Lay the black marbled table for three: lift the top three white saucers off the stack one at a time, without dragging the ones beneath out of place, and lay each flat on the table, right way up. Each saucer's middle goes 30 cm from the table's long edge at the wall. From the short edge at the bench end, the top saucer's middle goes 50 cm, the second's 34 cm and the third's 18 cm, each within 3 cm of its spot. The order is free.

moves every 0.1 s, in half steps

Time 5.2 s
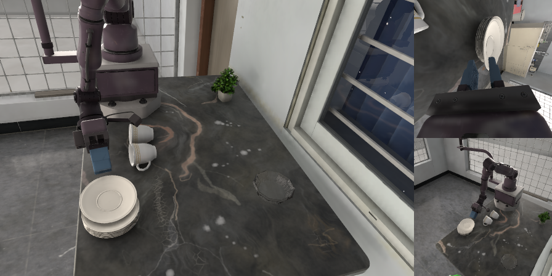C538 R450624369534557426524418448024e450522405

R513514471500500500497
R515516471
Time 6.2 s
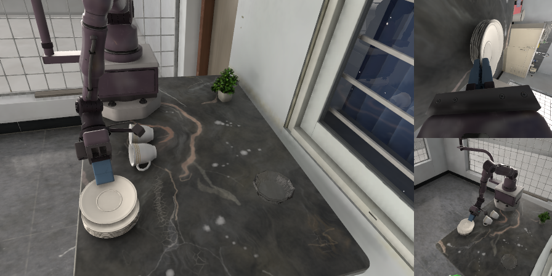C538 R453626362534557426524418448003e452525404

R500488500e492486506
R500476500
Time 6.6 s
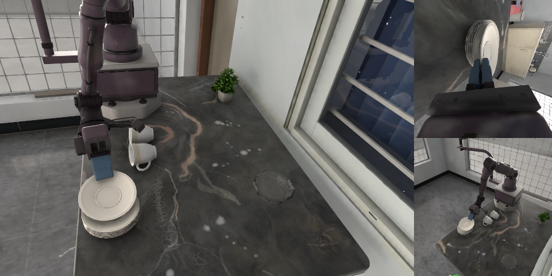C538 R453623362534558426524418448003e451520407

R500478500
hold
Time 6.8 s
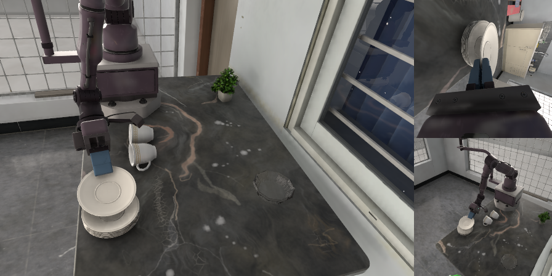C538 R453619362534558426524418448003e450518408

hold
R515484495503504503500
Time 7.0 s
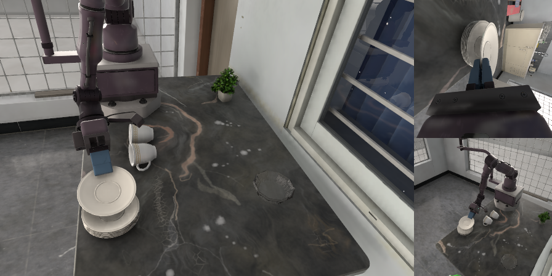C538 R453619362534558426524418448003e450518408

R533466490509510505500
R554460484517516508500
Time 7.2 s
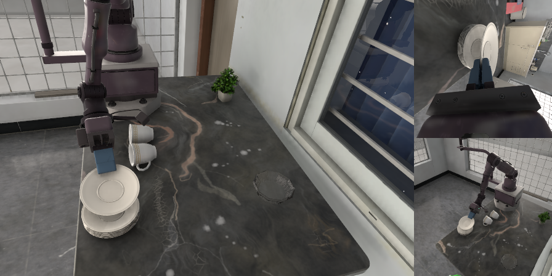C538 R457615361530561427524421444003e453513412

R567462482523522507500e557454559
R569464487522522506500e580470564
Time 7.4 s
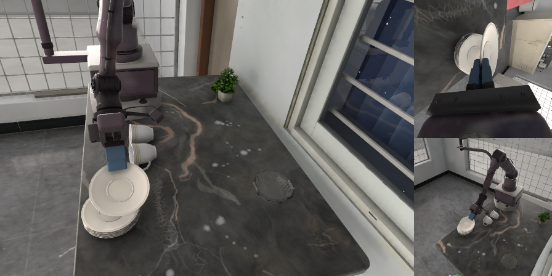C538 R464611359522568430521427435003e459508419

R562468491517520505500e582486561
R558474498516524503500e575494557
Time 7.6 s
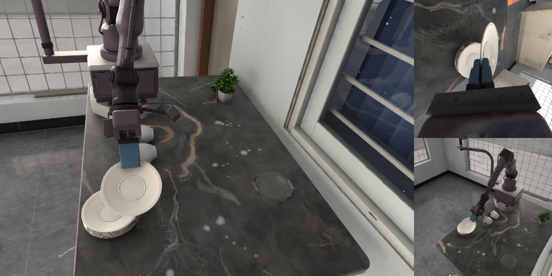C538 R471608358516573434517432429003e469506426

R558478507514528502500e572502557
R560482517510532501500e570508560
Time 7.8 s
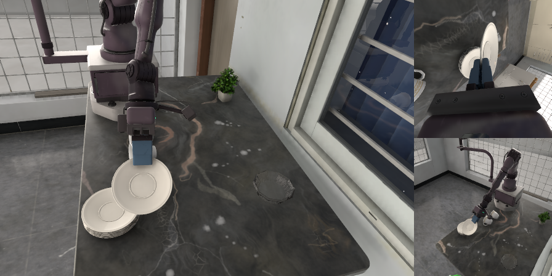C538 R476606358510577436512436424003e476506432

R558486525508534500500
R555492531506534500500
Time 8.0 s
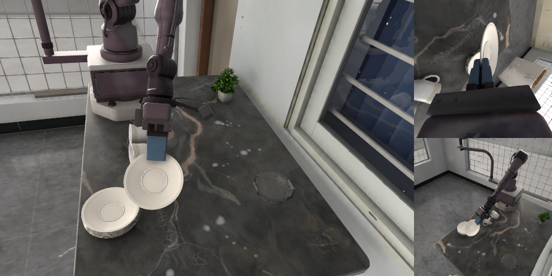C538 R484604361500580439499439420003e483507439

R551496536503534500500
R546500542503536500500
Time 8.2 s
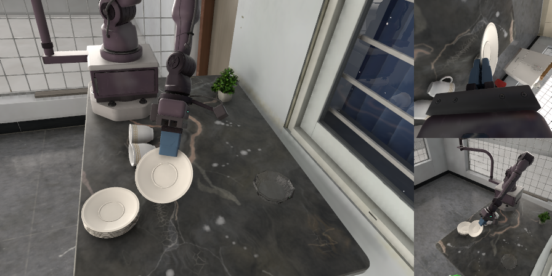C538 R490603365492580441489440420003e489509445

R543502545501536499500
R543504547500536500500
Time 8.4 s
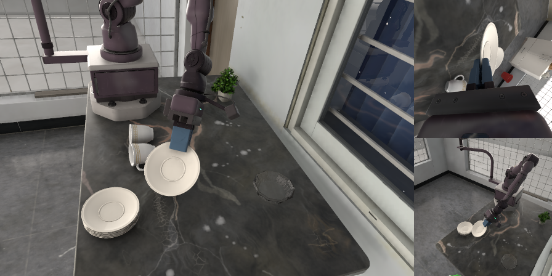C538 R495603370484581443477441422003e493511450

R541506550499536501500e520512529
R537510552497534500500e515510522
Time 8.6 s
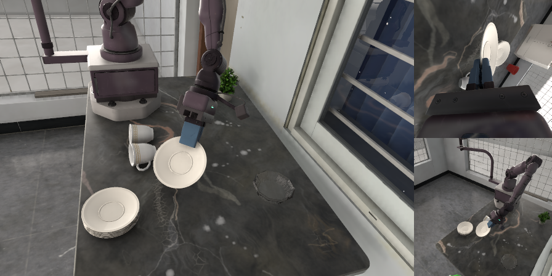C538 R499604376475581446467441426003e496512454

R533512556497534500500e515512522
R530516562496536502500e517514520
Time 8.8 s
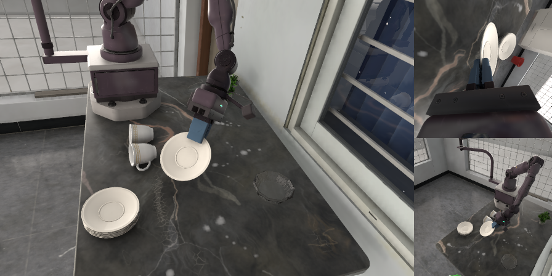C538 R503605382469580449458440432003e497514456

R525520568493536505500e516516518
R517524574490534508500e516518515
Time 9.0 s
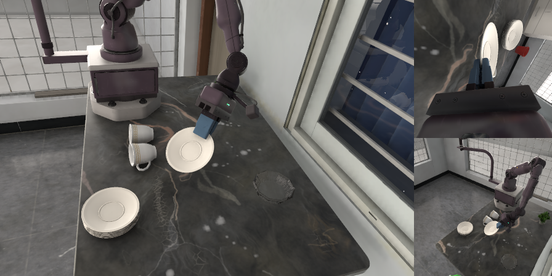C538 R506608390460578452450437440003e499515458

R510532582489532509500e515520511
R502538588489530512500e516522506
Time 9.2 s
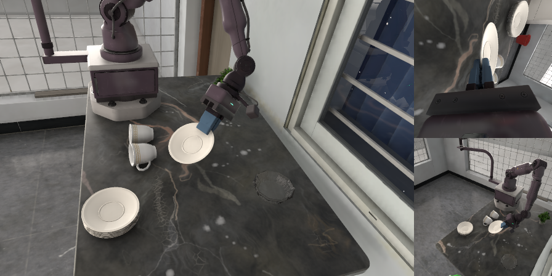C538 R507610396454575453447434447003e501517460

R493542591489528515500e519528503
R491542591488528516500e520534499
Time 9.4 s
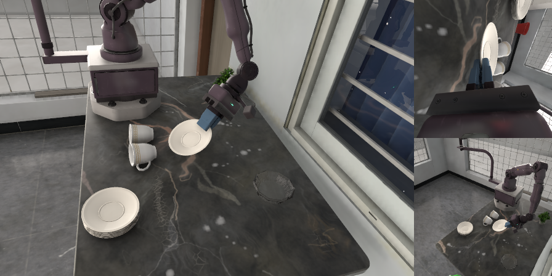C538 R506616409443570457445428458003e503520460

R489544593488528516500e521540495
R487546586489526515500e521544486
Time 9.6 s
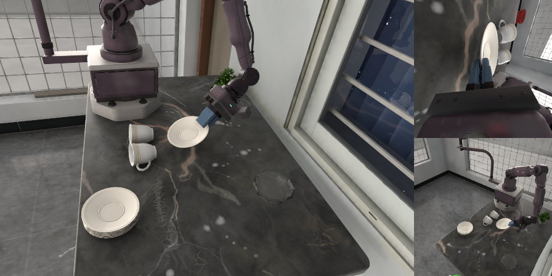C538 R505620419434564460445423467003e505525460

R491548570494520513500e520548481
R495546547498514509500e516546477
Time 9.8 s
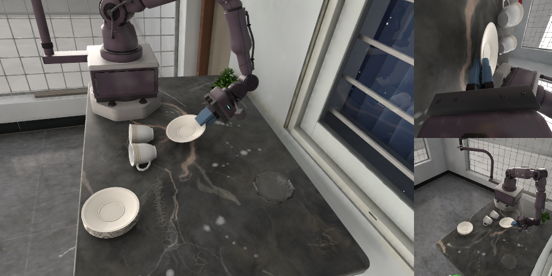C538 R504624426429560463447420473003e508530458

R497538521e510536474
R499526504500502500511e503522479
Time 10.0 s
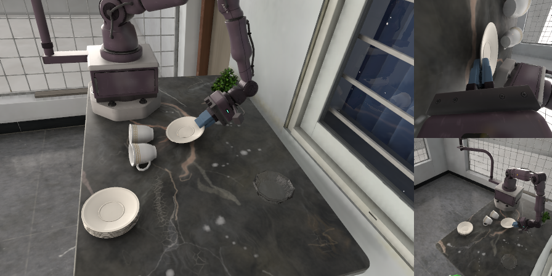C538 R504629430426558465448418476003e509534455

Re502510489
R500502500
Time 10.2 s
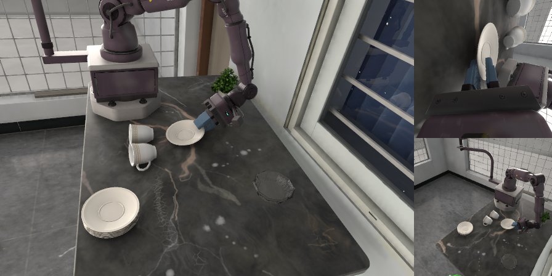C538 R504632430426558466448418476014e509536454

hold
hold
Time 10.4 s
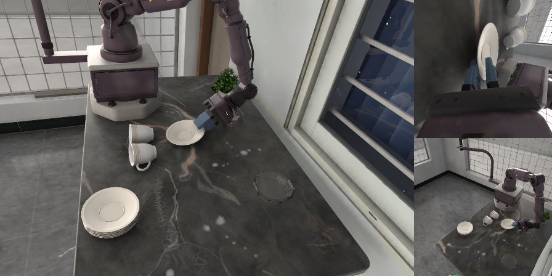C538 R504632430426558466448418476014e509535454

hold
R506506503
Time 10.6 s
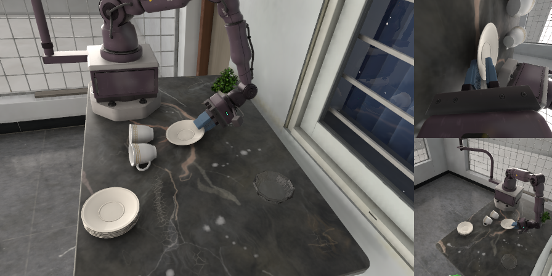C538 R504632430426558466448418476014e509535454

R510510504e502514491
R515510508e501516487
